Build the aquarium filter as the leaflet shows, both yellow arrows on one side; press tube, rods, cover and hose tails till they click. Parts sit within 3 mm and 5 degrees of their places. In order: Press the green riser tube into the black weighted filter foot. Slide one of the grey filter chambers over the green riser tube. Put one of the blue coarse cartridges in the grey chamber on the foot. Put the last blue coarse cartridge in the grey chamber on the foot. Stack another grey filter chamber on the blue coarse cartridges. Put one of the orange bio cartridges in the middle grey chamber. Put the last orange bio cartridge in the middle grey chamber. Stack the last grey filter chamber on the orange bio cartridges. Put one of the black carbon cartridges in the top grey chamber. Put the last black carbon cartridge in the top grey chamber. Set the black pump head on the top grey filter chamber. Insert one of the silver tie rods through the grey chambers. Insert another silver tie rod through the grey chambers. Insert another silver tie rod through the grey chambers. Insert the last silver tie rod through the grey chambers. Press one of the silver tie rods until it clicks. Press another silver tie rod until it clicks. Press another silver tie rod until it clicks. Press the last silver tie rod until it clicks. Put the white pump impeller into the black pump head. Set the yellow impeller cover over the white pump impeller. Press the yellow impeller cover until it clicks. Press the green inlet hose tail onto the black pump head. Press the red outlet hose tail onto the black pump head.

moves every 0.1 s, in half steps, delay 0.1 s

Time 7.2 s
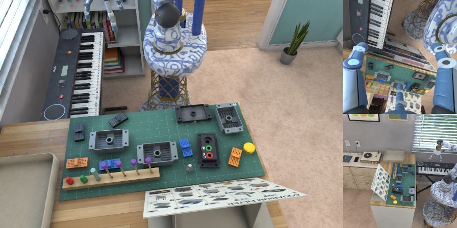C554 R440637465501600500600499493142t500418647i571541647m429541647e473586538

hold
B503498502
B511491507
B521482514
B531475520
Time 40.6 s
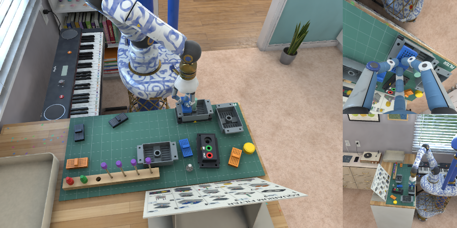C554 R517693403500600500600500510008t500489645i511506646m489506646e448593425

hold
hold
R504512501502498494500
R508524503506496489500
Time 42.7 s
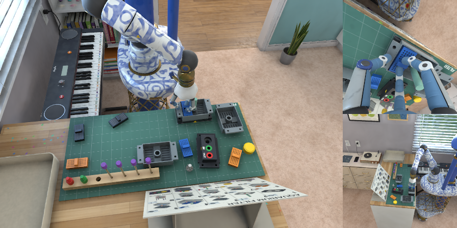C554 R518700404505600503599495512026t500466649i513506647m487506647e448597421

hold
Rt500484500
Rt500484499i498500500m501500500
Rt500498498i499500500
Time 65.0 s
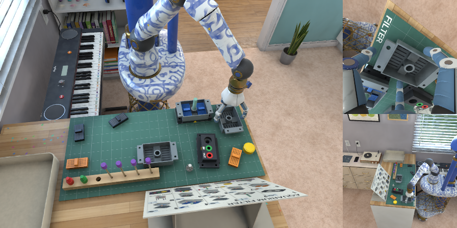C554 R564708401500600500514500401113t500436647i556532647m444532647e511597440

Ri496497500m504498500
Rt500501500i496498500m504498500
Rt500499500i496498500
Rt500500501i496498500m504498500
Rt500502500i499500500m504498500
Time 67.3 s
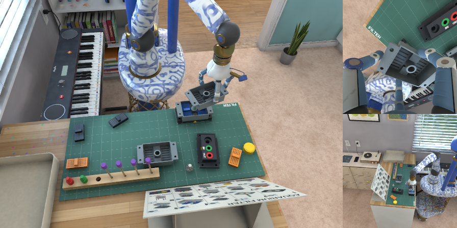C554 R541673403501600501404501473088t500452647i547524647m451525647e487583459

R457508506500534503500i476494497m525494497
R478520503499514502500
R492520501i476495497m525494497
R497514500500500500500i476496497
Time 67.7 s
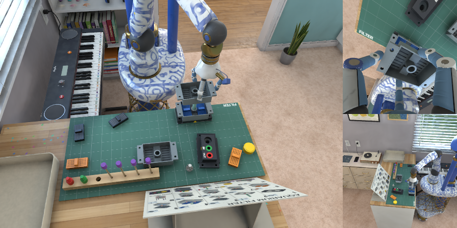C554 R534676404501600500401501489088t500452646i547524647m451526647e484583461

R500508500m524495497
R500504500i476496497
Rt500505500
Ri476496497m525495497
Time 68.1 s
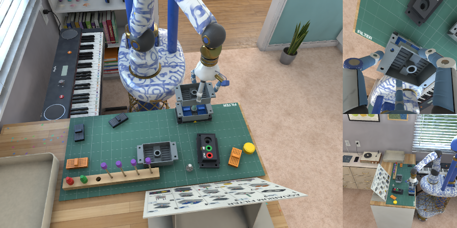C554 R534677404501600500401501489088t500453646i547525647m451526647e484583460

Rm525496497
hold
R504502501500500503500t500504499i476497497
R512508504499500504500t500503500
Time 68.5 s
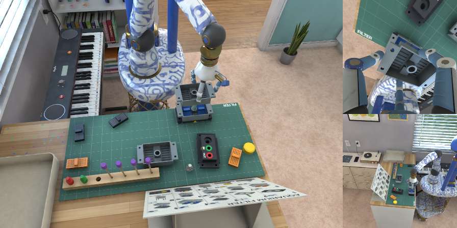C554 R535678404500600501401500489088t500453647i547525647m451527647e485583460

R515516507498500506500
R508522503m525496497
R502536501i475497497
R500554500t500502500
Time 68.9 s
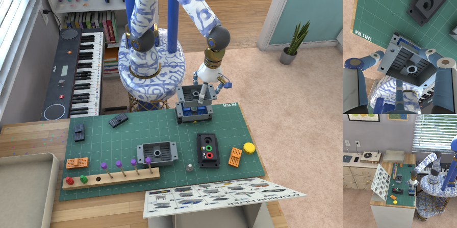C554 R537683405497600500401497489089t500453647i547526647m451527647e488584458

R502558501
R502550501
R499538502i475498497
R500526500t500501500m526497498
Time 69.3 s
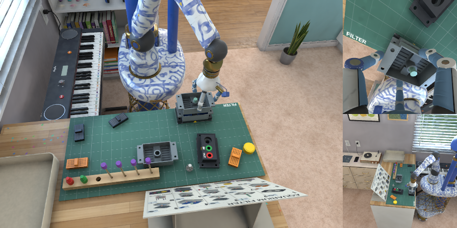C554 R537694405497600500401497489089t500453647i547526647m451527647e493585455

R500516500
Rm526497497
hold
Rm526496497
hold
Rt500486499i508505499m495503500
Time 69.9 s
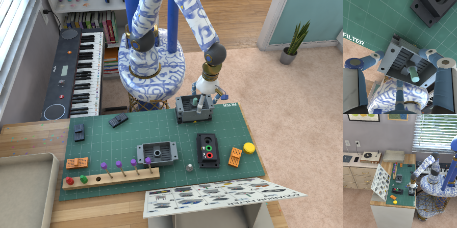C554 R537696405497600500401497489089t500453647i547526647m451528647e494586454

Ri510506499m493504500
Rt500486499i510506499m492505499
Rt500493500m495503499
R500500500t500498501i500500501m500500499
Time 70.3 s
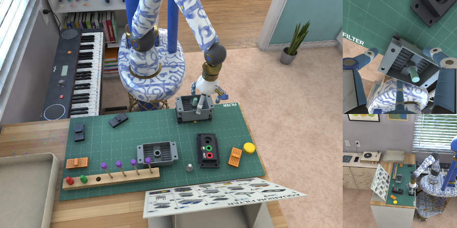C554 R537696405497600500401497489113t500437646i557532646m444532646e494586454

Rt500501501i497499501m502499501
Ri496498501m502499501
hold
Rt500501500
hold
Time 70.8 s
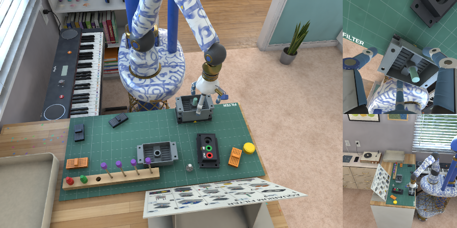C554 R537696405497600500401497489108t500438647i554531647m446531647e494586454

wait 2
R500478500t500504500i496498500m504498500
R502456494t500510500i491495500m509495500
R514450473500504500500t500510500i490495500m509495500
R531458445500510500500t500508500i490494500m510494500
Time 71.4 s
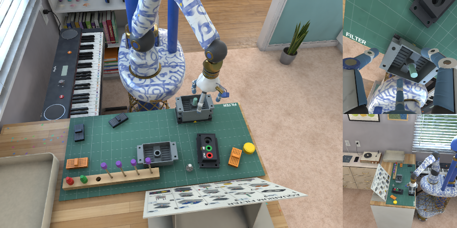C554 R537690404498600499401498490095t500445647i548528647m452528647e492585455

R547476418500520500500t500505500i490494500m510494500
R555492398501528498500t500504500i490494500m510494500
R560506389500534497500t500505500i490494500m510494500
R561514388500536497500t500509500i489494500m511494500
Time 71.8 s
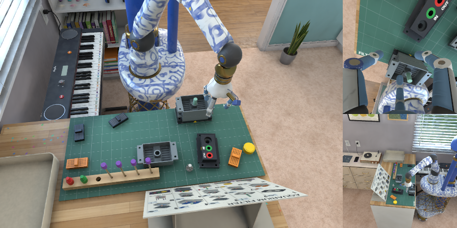C554 R548686385498600501400498506072t500452647i536521647m463521647e506593443

R561520390498536496500t500512500i489494500m511494500
R560526392498536496500t500513500i489494500m511494500
R554532400497532498500t500513500i495497500m505497500
R548540410497524498500t500513499i495497499m505497499
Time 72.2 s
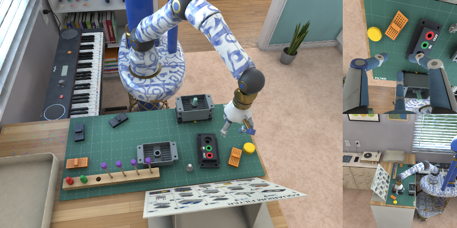C554 R561690362499600501405499532044t500466647i524514647m476514647e519612426

R533542439497514498500t500506498i491495497m509495497
R517542465t500518491i473485485m527484485
R507530485t500502499i498499499m503498499
R504518495t500512496i490494494m511494494
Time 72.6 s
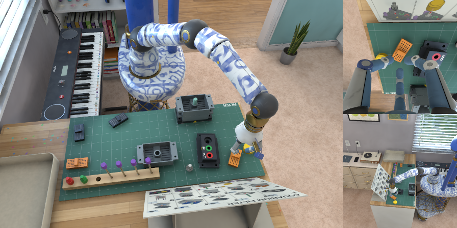C554 R567699350500600501408499540007t500483642i507504640m492504640e523624418

R500510500t500493505i513507507m487508507
Rt500494504
R500502500
hold
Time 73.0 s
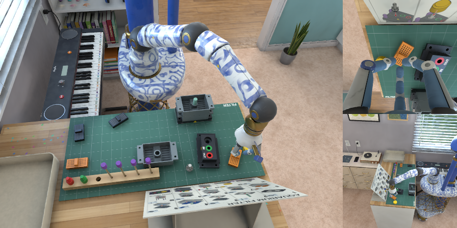C554 R567701350500600500408500540025t500478646i517510646m483510646e523624418

hold
Ri501501500
R500502500
R500520500
R500538500501500498500
